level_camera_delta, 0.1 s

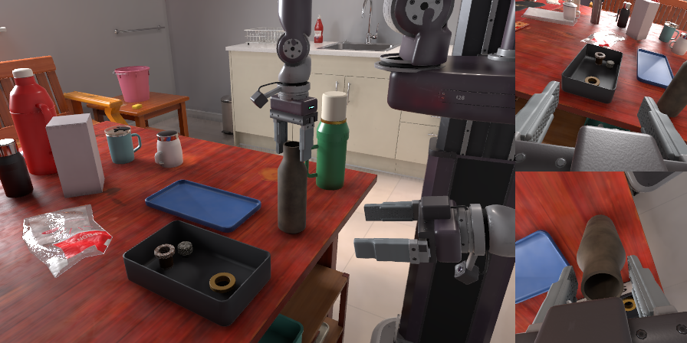R 71 307 783, 1 100 0, 69 -1 -72, 61. L 161 324 489, -90 21 37, 38 0 93, 94. Base. Camera 1252, -1 41 91, 100 3 0

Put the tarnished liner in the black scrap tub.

R500500500500500500477 L500500500 B500500500
